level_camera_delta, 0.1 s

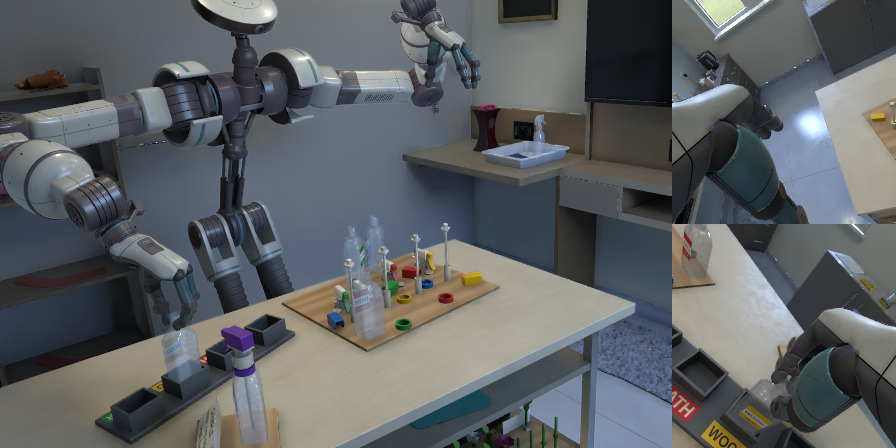R -349 493 1041, 0 100 0, 91 0 -42, 13, tips 21 41 153, 34 75 155, 9 74 154. L 300 188 1769, 0 100 0, -68 0 73, 119, tips 21 14 152, 30 -130 154, 6 -130 154. Base. Camera 656, -3 31 95, 100 9 0

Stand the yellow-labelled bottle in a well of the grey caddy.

R499505500500500500487t502513496i499493498m500495498 L500500500 B500500500
